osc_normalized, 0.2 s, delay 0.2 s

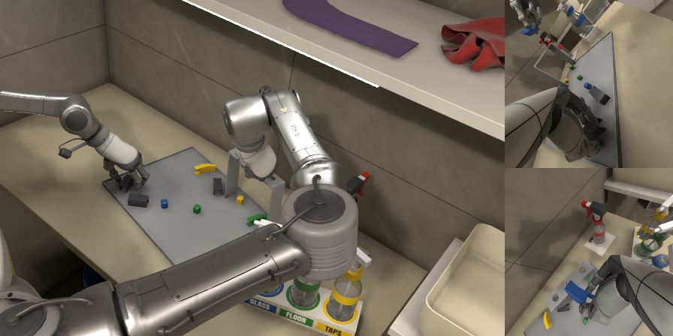R 686 66 241, 18 74 -65, 40 -66 -63, 8, tips 16 33 134, 17 66 135, 7 48 68, -11 47 60. L 545 367 27, 20 14 -97, -56 83 0, 39, tips 14 -23 134, 26 -79 135, 7 -78 135, -11 -44 72. Base. Camera 29 -606 976, 55 55 -63, 76 -65 10

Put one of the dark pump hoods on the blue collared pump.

[0.000, 0.000, 0.000, 0.000, 0.000, 0.000, 1.00, 0.000, 0.000, 0.000, 0.000, 0.000, 0.000, 0.000, 0.000, 0.000, 0.000, 0.000, 0.000, 0.000, 0.000, 0.000, 0.000, 0.000, 0.000, 0.50, -0.003, -0.011, 0.000, 0.000, 0.018, 0.000, 0.000, 0.022, 0.000, 0.000, 0.000, 0.000, 0.000, 0.000, 0.000]
